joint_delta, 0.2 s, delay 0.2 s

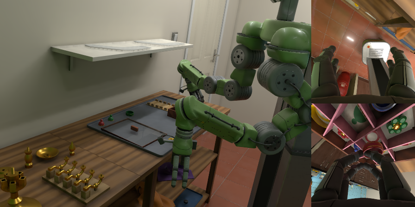R joints 60 6 64 31 79 163 110, 201 -611 94, -50 6 -86, 24 -95 -21, 0, tips 18 -5 147, 18 8 147, -18 6 146, -18 -5 146. L joints 4 -54 87 79 121 147 -153, 363 217 86, 0 0 -100, 0 -100 0, 126, tips 18 74 147, 18 -74 147, -18 -74 147, -18 74 147. Torso joints 711. Base. Camera 470 1127 657, 1 -95 -33, -99 -4 11

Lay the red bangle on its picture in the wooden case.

R498503457502594400610501t500511494i500482492m500486493r500515492 L501488519490505494504500 T497 B500500500
